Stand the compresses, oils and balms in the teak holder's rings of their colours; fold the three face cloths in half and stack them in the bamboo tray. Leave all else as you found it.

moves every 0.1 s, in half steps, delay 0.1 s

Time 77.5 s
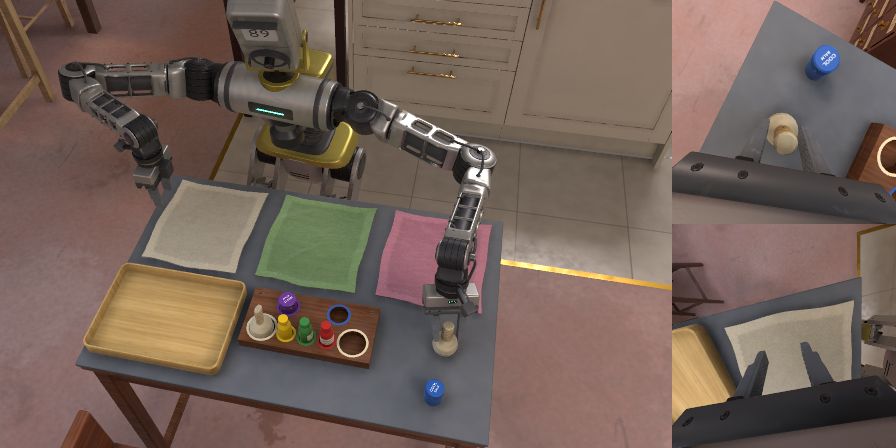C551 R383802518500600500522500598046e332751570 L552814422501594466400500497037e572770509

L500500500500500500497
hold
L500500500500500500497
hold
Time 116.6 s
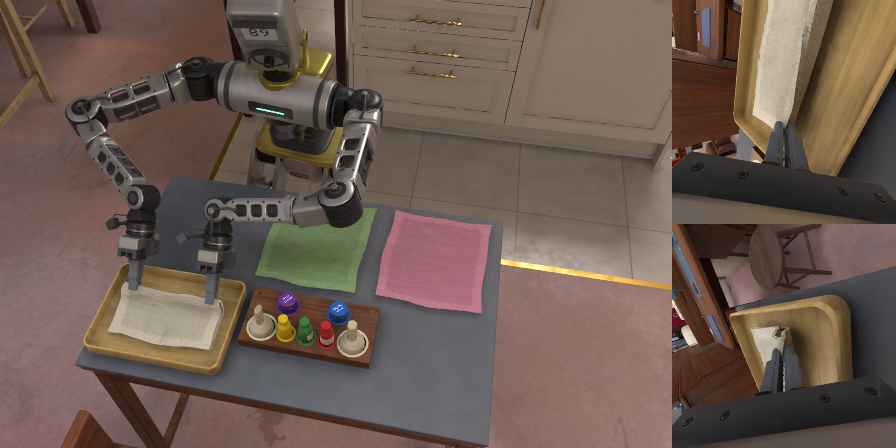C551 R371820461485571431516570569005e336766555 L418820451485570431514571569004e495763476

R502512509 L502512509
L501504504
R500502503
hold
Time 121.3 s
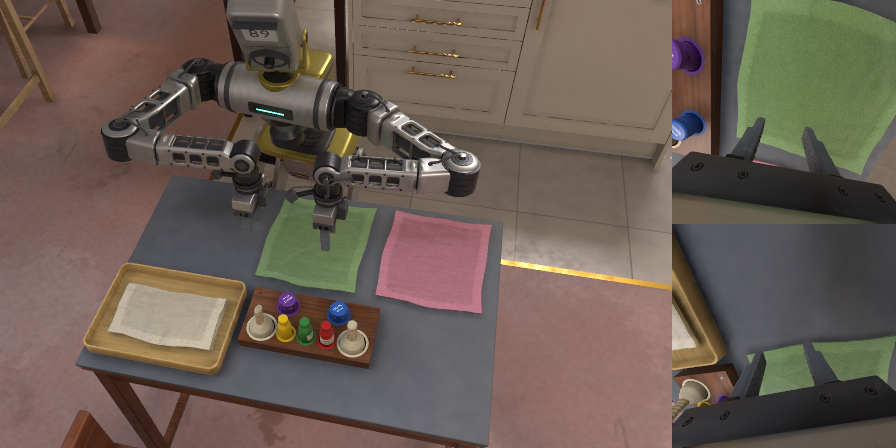C551 R444813501498600491521510597053e376756517 L491813490498600490522510597052e566762500

R549552520513500496500 L550552522513502496500
R533542515510500496500 L535542517510500496500
R521530511 L522528509506500497500
R510514505501500499500 L511514503
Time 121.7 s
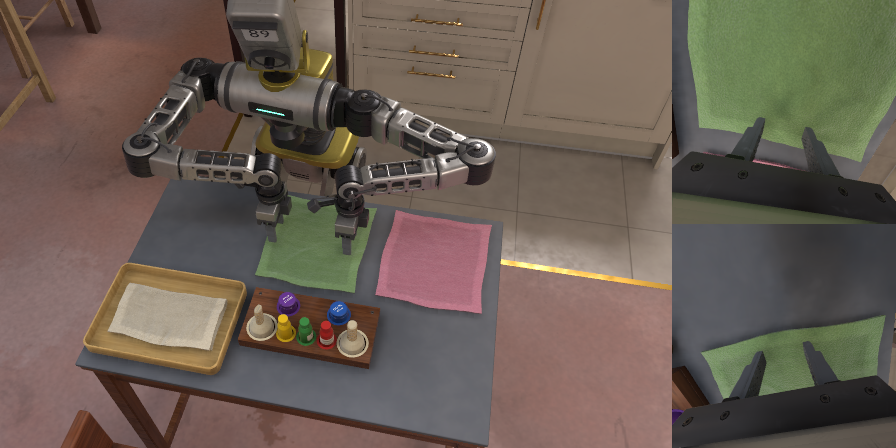C551 R454823505500600500522500597053e383762514 L501823494500600500523500597052e572764508

R504504502 L504504502501500499500
hold
hold
L499502499
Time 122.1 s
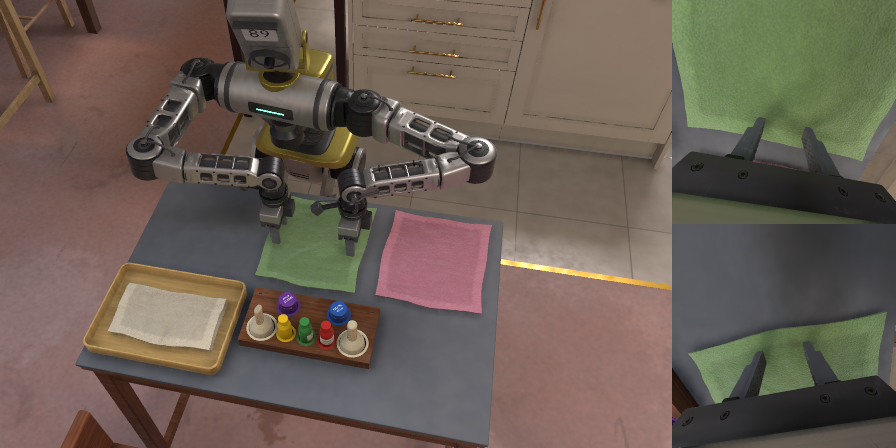C551 R455824506500600500522500598053e383762514 L502824495500600500523500597052e572765508

R499506496 L499506496
R497514494500502500500 L499512493
R499518496 L497514494499500501500
R499516499 L497510497
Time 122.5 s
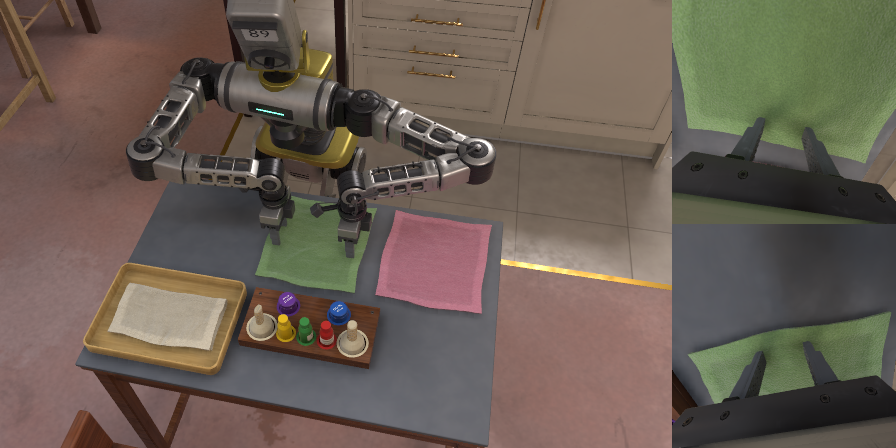C551 R455826505500600500523500597053e383764514 L501825494501600500523500597052e572765508

R500512500 L500504500
R500512500 L500504500
R500510500 L500506500
R500508500
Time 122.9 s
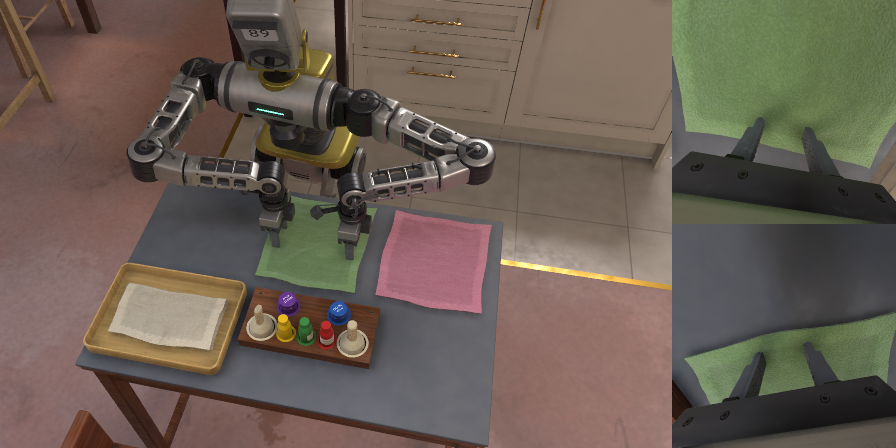C551 R455827505500600500523500597053e383764514 L501827494500600499523501597052e572765508

R500506500
hold
R500504500
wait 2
R500506500500500500494 L500502500500500500494
hold
R500504500500500500494 L500504500500500500494
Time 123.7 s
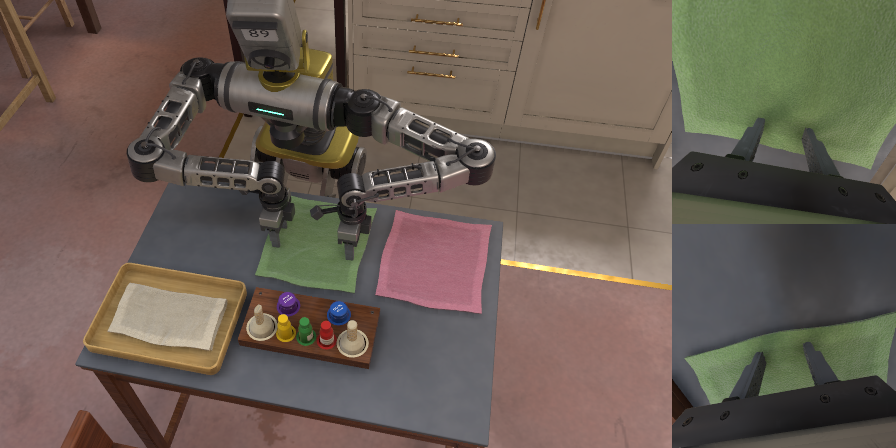C551 R455827505500600500523500597048e383764514 L501827494500600499523501597046e572765508

hold
R500506500500500500494 L501502499500500500494
hold
R500504500501500501494 L501502499500498500494
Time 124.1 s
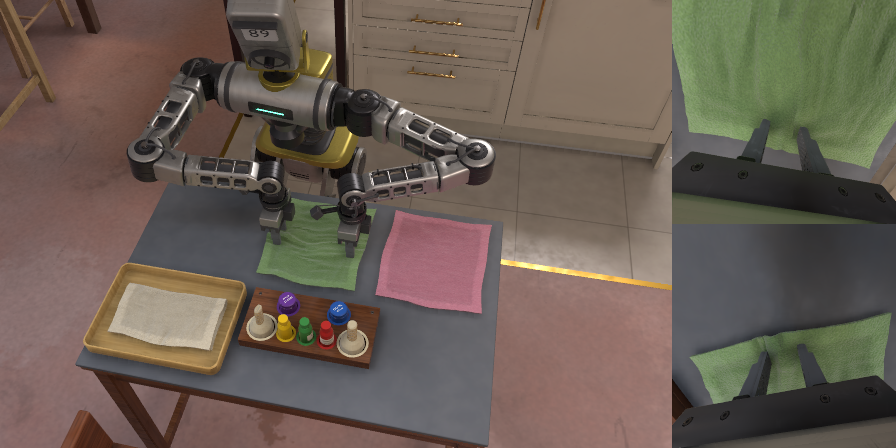C551 R455827505500600500523500597037e383764514 L501827494500600499523501597037e572765508

hold
R500506500500500500494 L500502500500500500494
hold
R499504501500500500494 L500504500500500500494
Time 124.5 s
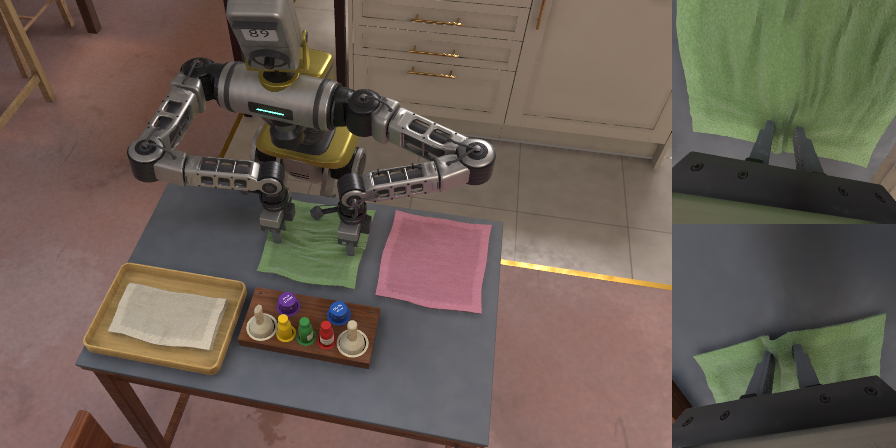C551 R455827505500600500523500597027e384764514 L501827494500600499522501597026e572765508

hold
R499506499500500500494 L501502499501500499494
hold
R499504499500500500494 L501504499500500500494
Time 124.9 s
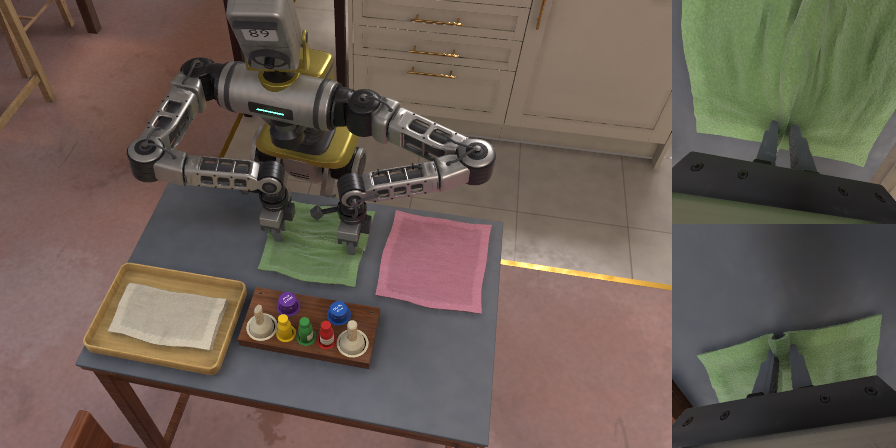C551 R455827505500600500523500597016e383764514 L501827494500600500522500597015e572765508

hold
R497506500501500501496 L500502500500500500497
hold
L501504501501500499497
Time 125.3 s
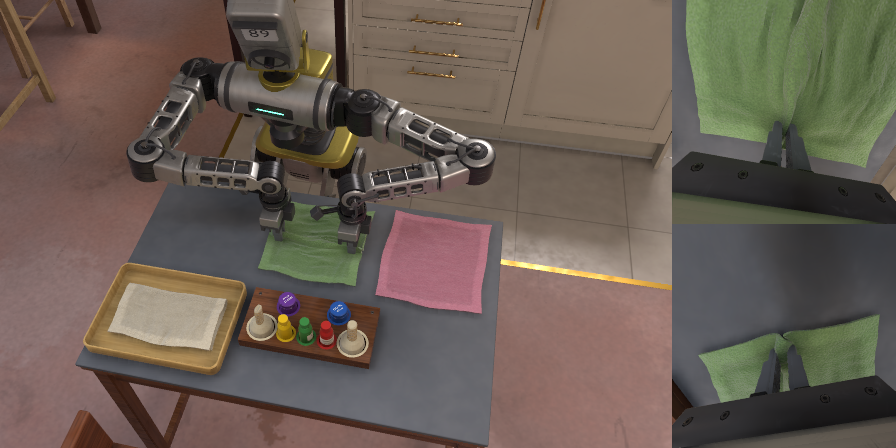C551 R455827505500600500523500597012e383764514 L501827493500600499522501597007e572765508

R500506500500500500500
R500506500500500500497
R497504500500500500504
hold
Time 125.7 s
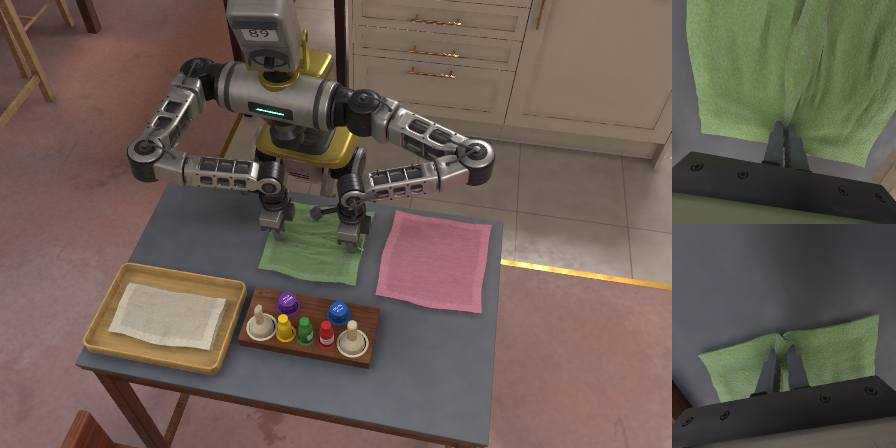C551 R455827505500600500523500597011e383764514 L501827493500600499522500597005e571765508

hold
hold
R497500500 L501498501
R497492500 L501490501
R497482497 L500482500
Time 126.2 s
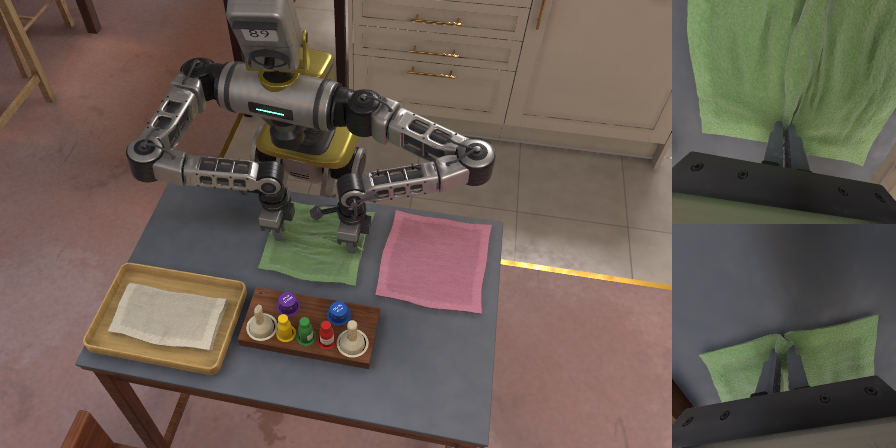C551 R454826505500600500523500597011e383764514 L501826493500600500522500597004e572765508

R497472497501500501504 L497472500
R497466497 L497464497
R497460497 L497460497
R494458497499498501500 L497460497501500501500
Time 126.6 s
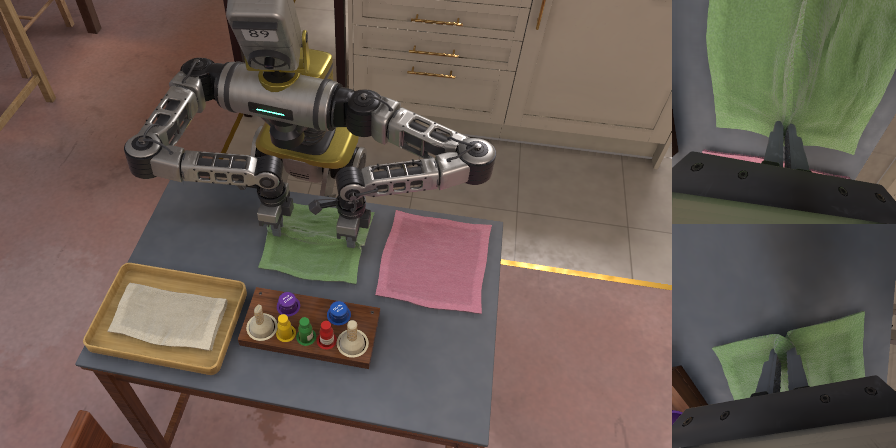C551 R454819504500600501523499597010e383760514 L501818493500600500522500597004e571764507

R494458497 L494460497
R493458495 L494458497
R493458495 L493458495
R492460497 L492460497
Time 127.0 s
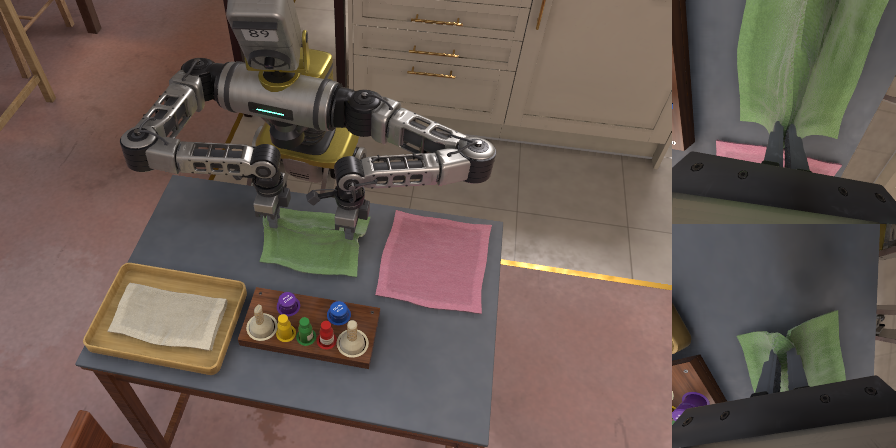C551 R453810503500600500522500598010e382755515 L499809492500600500522500597004e570762506

R492460497 L492460497
R492460497 L492458497
R492460497 L492460497
R493458495 L492460494
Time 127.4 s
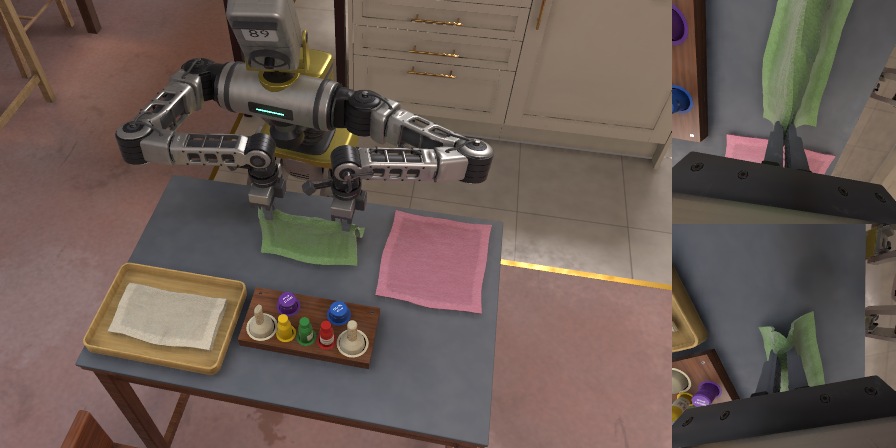C551 R451801503500600500522500598010e380751516 L498800492500600500522500597004e568759503

R490458495 L492460494
R490460495 L492458497e490478490
R492460497 L492460497
R494464497 L493464495
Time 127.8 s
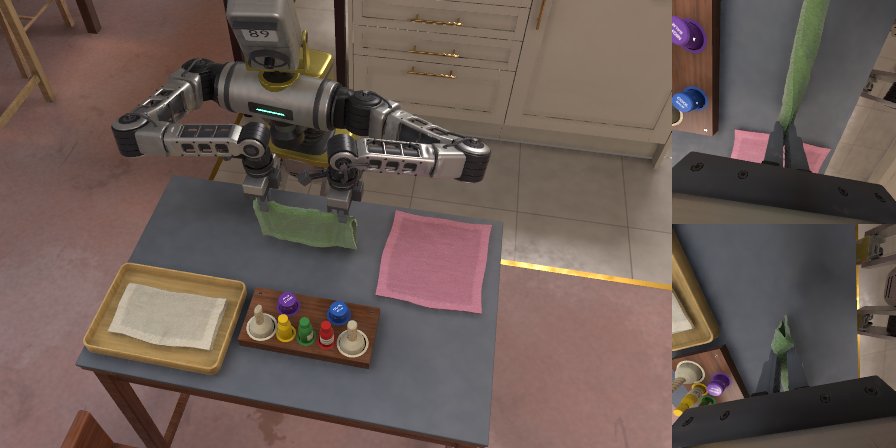C551 R449791502500600500522500598010e379746517 L495790491500600501522500597004e565755500

R494470497 L494470497
R494478497 L496478498
R496484498 L496486498
L499492499
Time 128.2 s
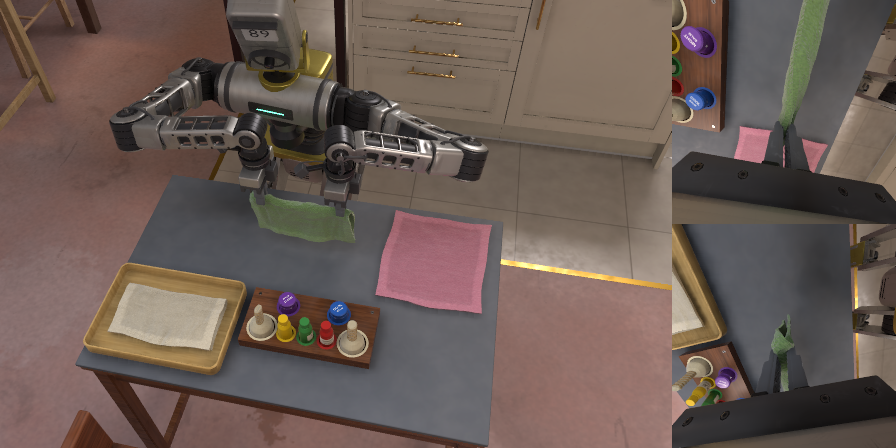C551 R448787501500600500522500598010e379744518 L495786490500600501522500597004e563753498

L500498500
R500500500
hold
hold
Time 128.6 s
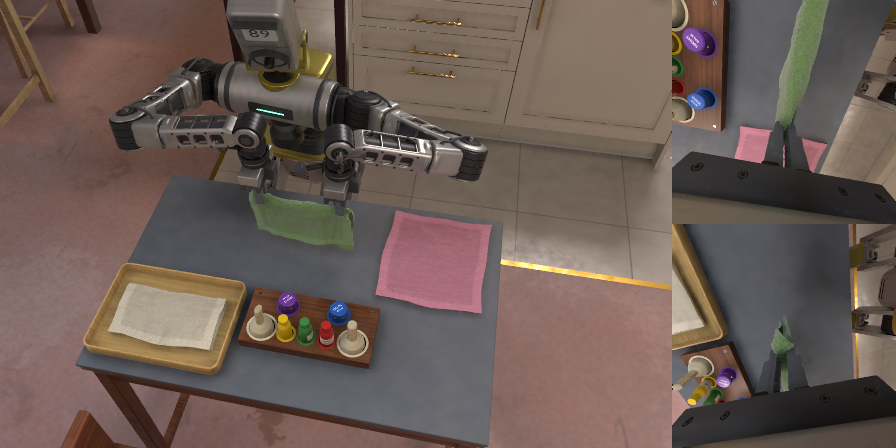C551 R448786501499600500522500598010e379744518 L495786490500600501522500597004e563753498

hold
hold
hold
hold
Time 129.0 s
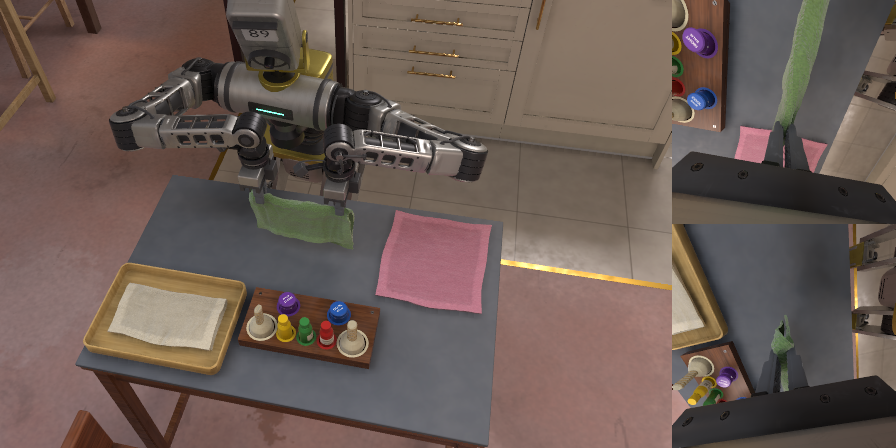C551 R448786501499600500522500598010e379744518 L495786490500600501522500597004e563753498

hold
hold
hold
hold
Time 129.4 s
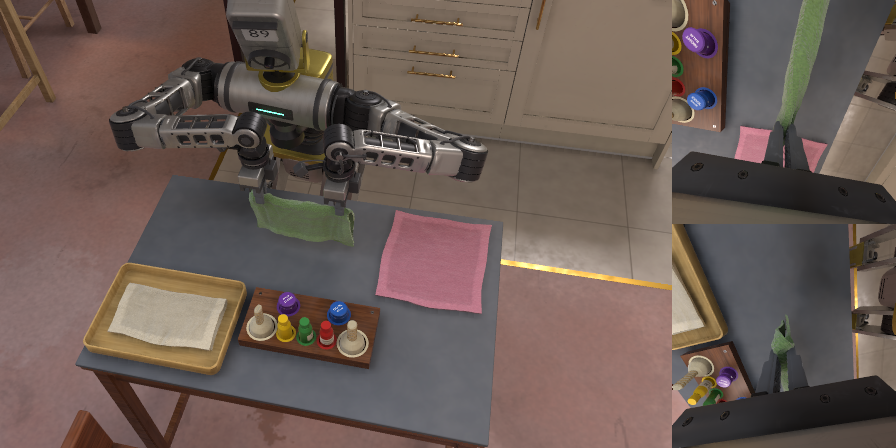C551 R448786501499600500522500598010e379744518 L495786490500600501522500597004e563753498

hold
hold
hold
hold
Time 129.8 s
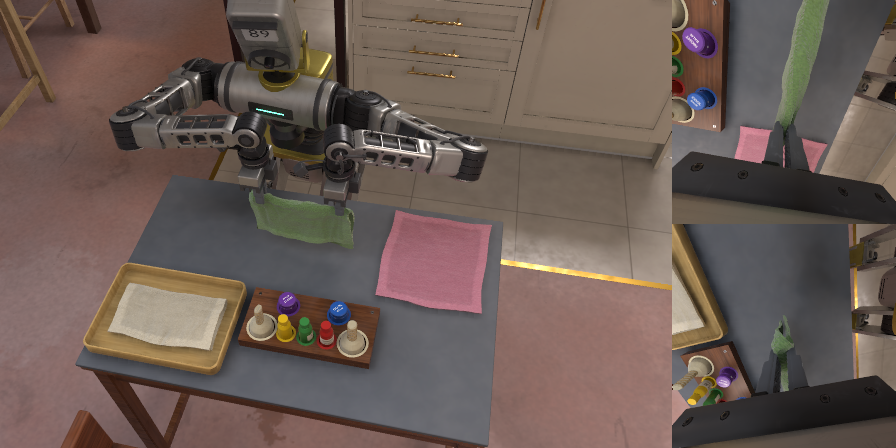C551 R448786501499600500522500598010e379744518 L495786490500600501522500597004e563753498

hold
hold
hold
hold
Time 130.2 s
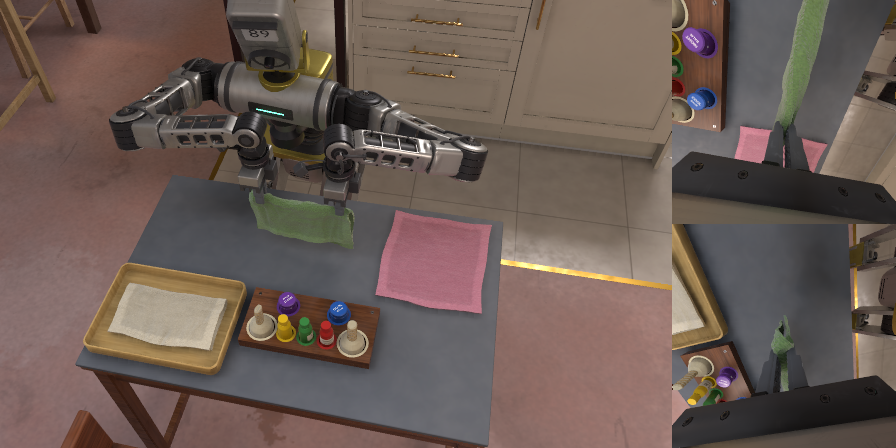C551 R448786501499600500522500598010e379744518 L495786490500600501522500597004e563753498

hold
R494500500 L494500500
R487500501 L487498501497500500500
R476498500499500501500 L476498500
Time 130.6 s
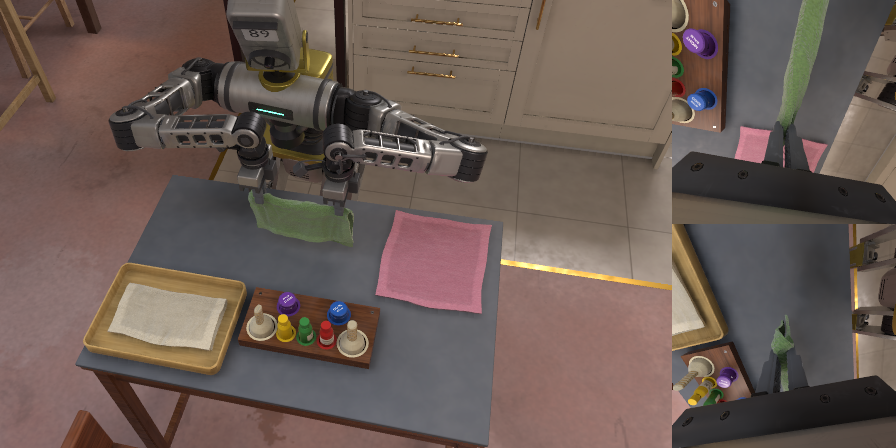C551 R446786501499600500522500598010e378744518 L493786490500600499522501597004e562753497

R469496502496500501500 L469498502497500500500
R459496503 L459498503496500501500
R450496502496500501500 L452496504
R440496503496500501500 L442494502494500503500
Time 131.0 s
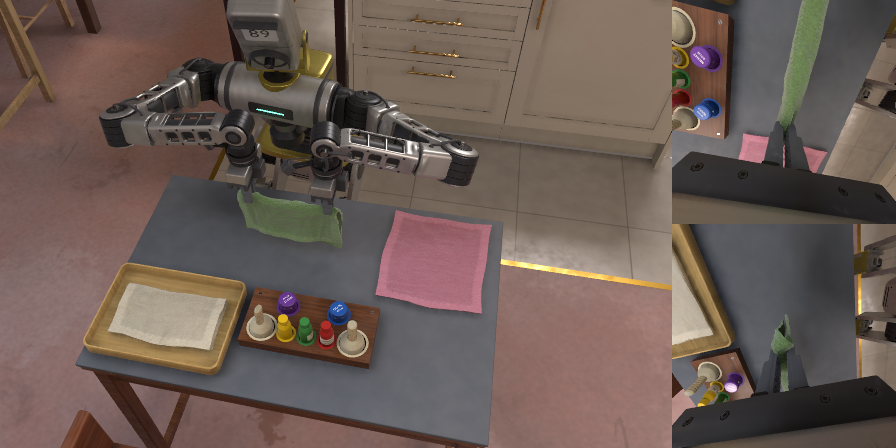C551 R437785502499600497522504597010e370744522 L483785491499600497522503597004e555750491

R435496503494500503500 L433496502493498501500
R429496503494500503500e440496542 L429496503493498501500
R426494503493500501500e438482554 L428494504493500501500
R426492503493500501500e441484557 L428494504493500504500
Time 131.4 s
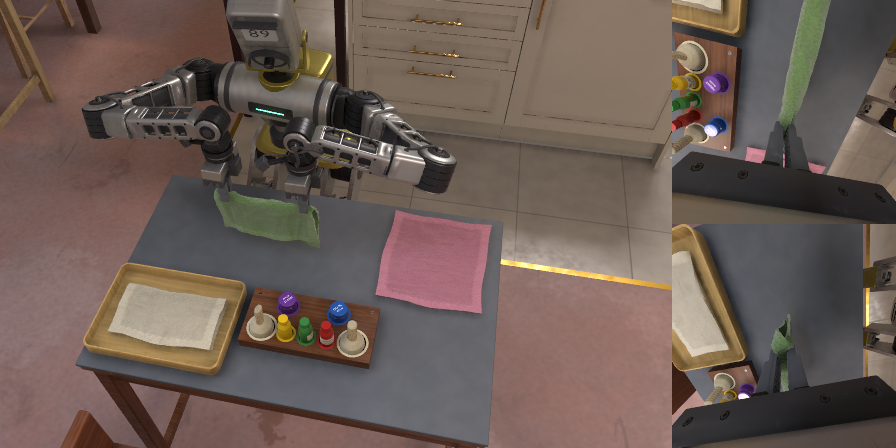C551 R423785502498600492522508597010e358743531 L470784491499600492522508597004e540746483

R426494503494500503500 L428496504493500504500
R428494501494500503500 L428496501493500501500
R428494501494500503500 L428494501493500501500e427476489
R429494497493500501500 L429494497491500502500e432476495
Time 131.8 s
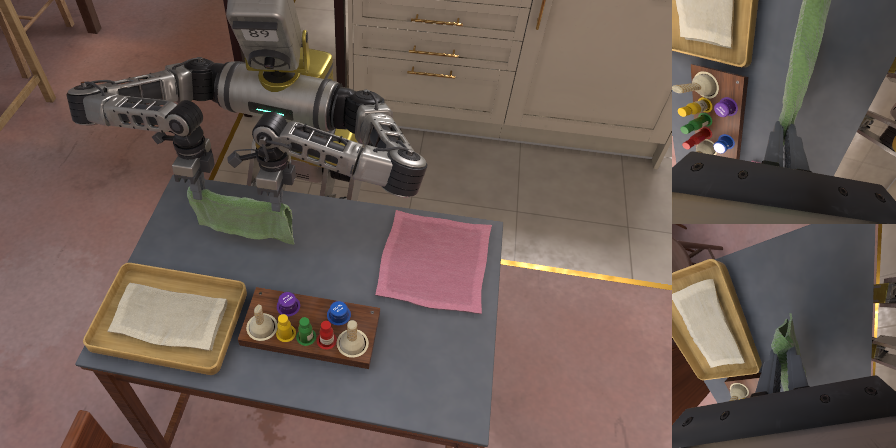C551 R407783503497599488522513597010e347744542 L454783492498599487521513597004e524742479

R432494492493500501500 L434494493491500502500
R436494483491500502500 L436494483491500502500
R439494475490500504500 L439492475490500504500
R440492465487500504500 L443492465487500504500
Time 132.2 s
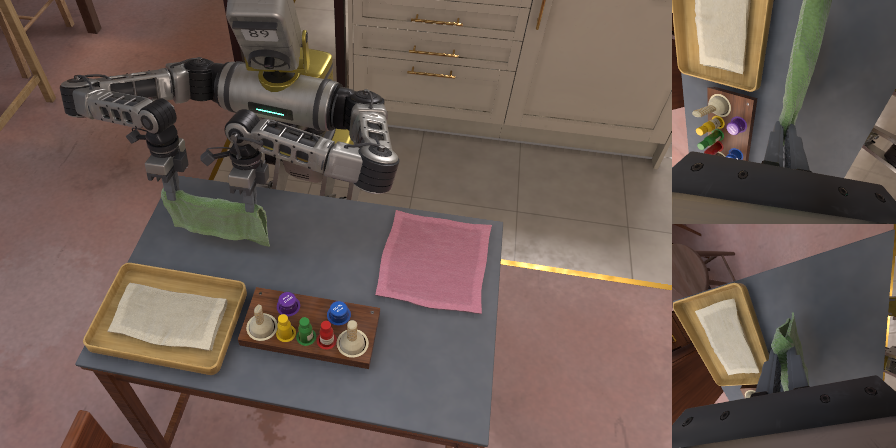C551 R393782499495598481521519596010e340747551 L440782489496598481521519596004e511739479

R445490455484500504500 L446492457483500505500
R450492449481500504500 L451492447481500504500
R455492443481500504500 L455492443481500504500
R460494439483500505500 L460494439481500504500
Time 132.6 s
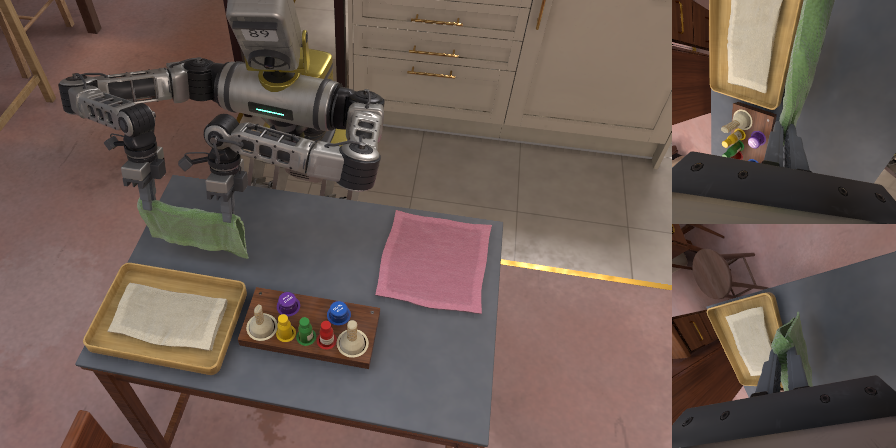C551 R382780488493595469521531593010e338749555 L429780478494595469520531593004e502738480

R463496436483500505500 L464496435480500505500e481494504
R467498432480500505500 L469498431480500505500e487494504
R473500430480500505500 L473498430480500505500
R479502427480500505500 L479500427480500505500
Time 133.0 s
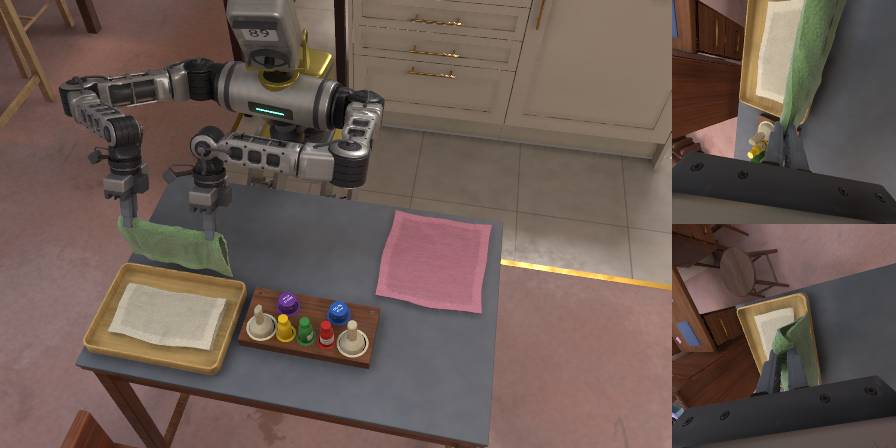C551 R375780474490590457519544588010e338751553 L422779463491589456519545587004e498737480

R480502426480500505500 L482502424480500505500
R480504426480500505500 L482504424480500505500
R482504427479500503500 L483506426480500505500
R483506429479500503500 L484508427480500505500
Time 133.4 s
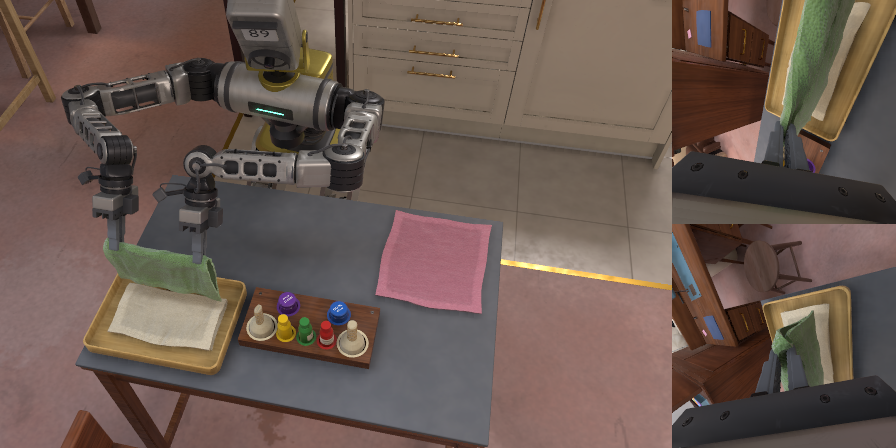C551 R371780458487582444518557580010e341754548 L418780447488582444517557580004e496740480

R484510430480500505500 L486510429480500505500
R485512437483500505500 L487512436481500504500e492508500
R488514446487500504500 L489514444486500502500
R490514454490500501500 L490514454490500504500
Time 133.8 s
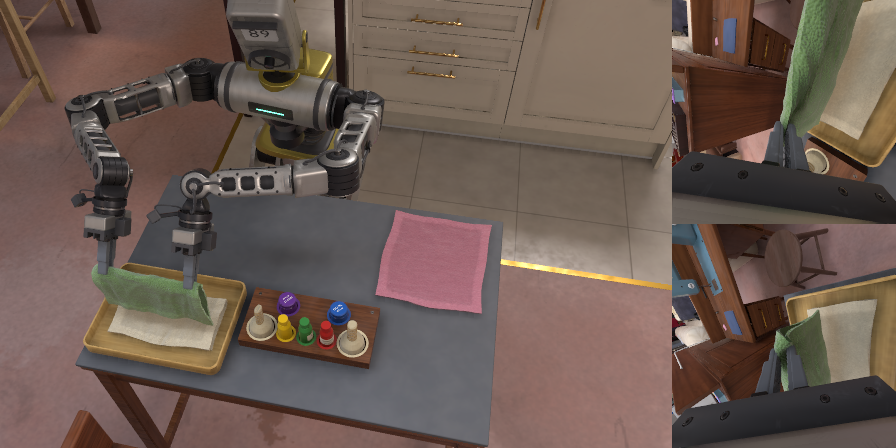C551 R367783444485574435515567573010e343757543 L415783434486574434516567572004e494742479

R492514461493500501500 L493516460494500503500
R493512469496500501500 L494512467496500501500
R494510476496500501500 L495510474494500500500
R496508484 L498508483
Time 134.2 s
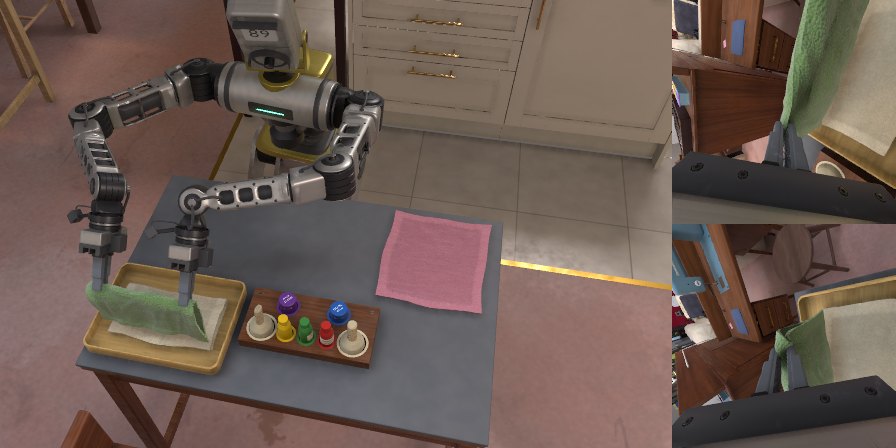C551 R366786436484571432515570570010e346759539 L413786426485571431515570569004e492745479

R498506489 L498506489
L500502494499500501500
R499500499
hold
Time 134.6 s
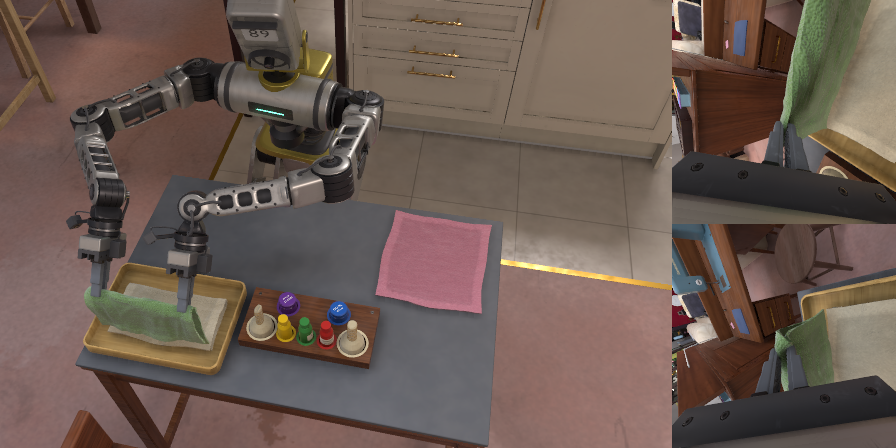C551 R366786435484571431515570570010e346759539 L413786425485570431515571569004e492746479

hold
hold
hold
hold
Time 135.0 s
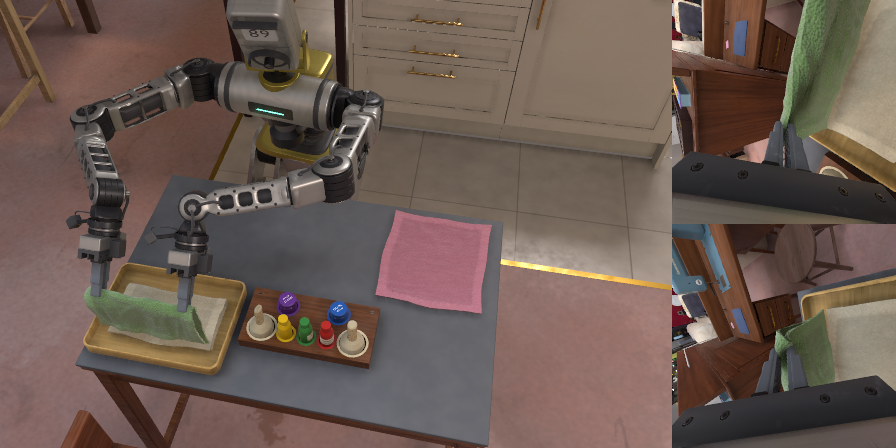C551 R366786435485571431515570570010e346759539 L413786425485571431515571569004e492746479

hold
hold
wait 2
L500500500
R500506500499500499500 L499504499
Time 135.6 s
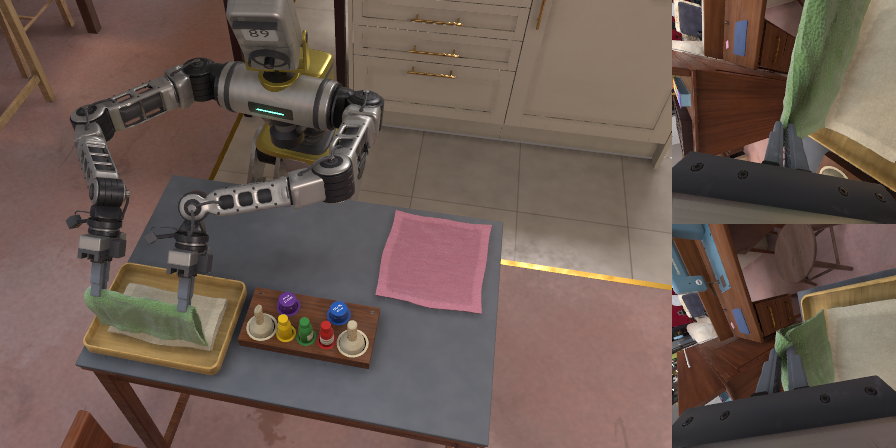C551 R366786435485571431515570570010e346759539 L413786425485571431515571569004e492746479

R500512497 L499512499
R501516499 L500518500
R501520501 L501522504
R501522504 L501522507
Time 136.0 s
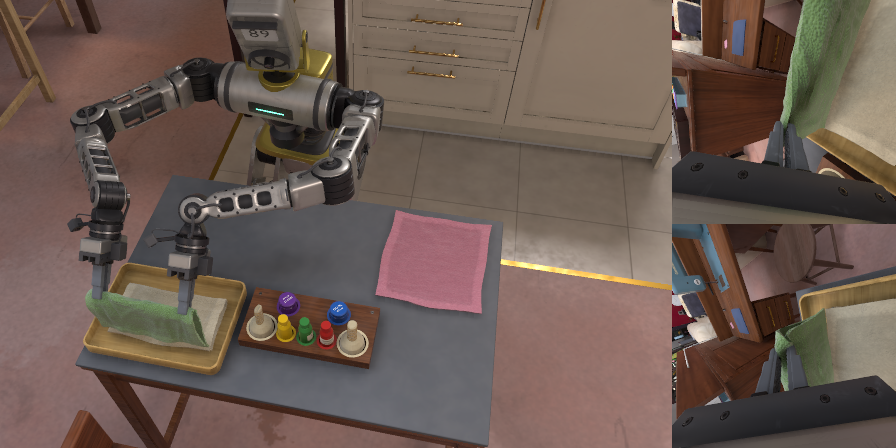C551 R366790435485571431515571569010e346761539 L413790425485571431515571569004e492748478

R501524507 L501522507
R502522509499500499500 L502522509
R504522510 L502522509
R504524510 L501524510
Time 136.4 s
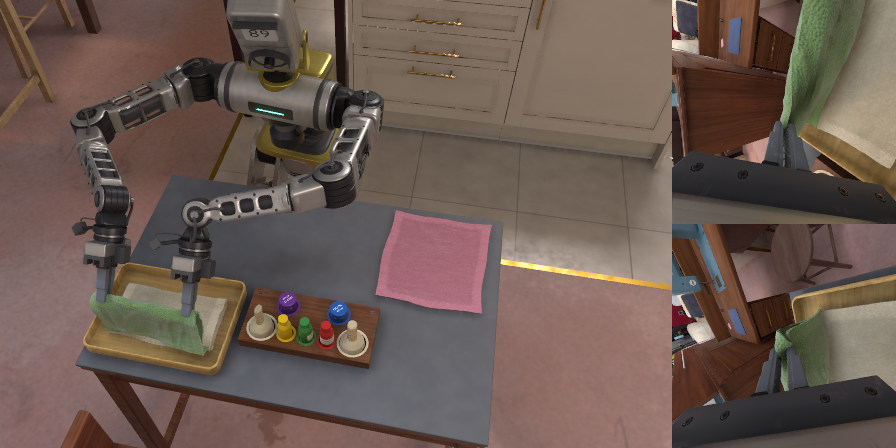C551 R366795437485570431516571569010e345763541 L413794427485570431515571569004e492750478

R502522509 L501524510
R501522510 L502522511
R502520511 L504520513
R502516511 L504516510e500496500
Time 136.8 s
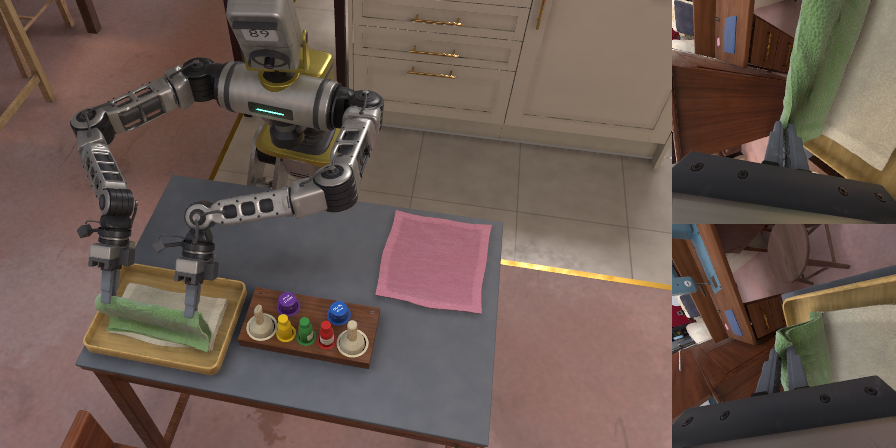C551 R367799439485570431516571569010e344765542 L414799429485570431515571569004e493752477

R502512509 L501512507e499494501
hold
hold
hold
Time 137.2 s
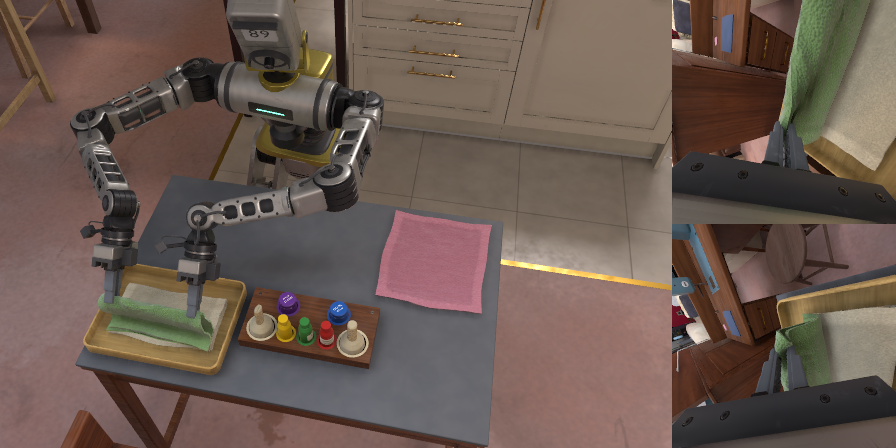C551 R367801440485570431516571569010e343766543 L414801430485571431515571569004e493751478

hold
hold
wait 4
R500504506 L503504506
R502510511 L504510513
